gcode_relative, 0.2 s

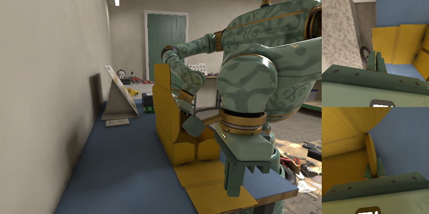R 496 -57 25, 49 -11 -86, -22 -98 0, 9. L 567 323 50, -1 0 -100, -45 -89 0, 5. Base. Camera 793 490 278, -41 -87 -27, -90 43 -1

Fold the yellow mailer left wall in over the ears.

T1 G91 G1 X0.0 Y0.0 Z0.0 A0.0 B0.0 C0.0 S0.2
T2 G91 G1 X2.1 Y9.9 Z-10.2 A-0.1 B0.1 C8.3 S0.0
